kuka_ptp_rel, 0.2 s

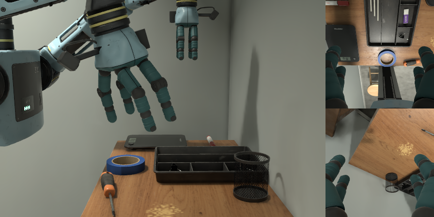R joints -3 105 27 104 -69 91 77, 436 -394 1147, 27 11 -96, -57 82 -6, 103, tips 19 -60 131, 19 60 131, -19 60 131, -19 -60 131. L joints 133 1 -130 37 -35 105 -62, 545 94 1229, 0 0 -100, 0 -100 0, 112, tips 19 66 131, 19 -66 131, -19 -66 131, -19 66 131. Torso joints 685. Camera 476 -940 1250, 0 99 -17, 100 0 -1

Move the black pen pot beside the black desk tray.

R: PTP_REL {A1 4.42, A2 -12.82, A3 -0.38, A4 4.81, A5 -9.15, A6 4.14, A7 -6.78}
R: GRIP(103.6)
L: PTP_REL {A1 -0.05, A2 -0.03, A3 -0.01, A4 -0.09, A5 -0.01, A6 0.03, A7 -0.04}
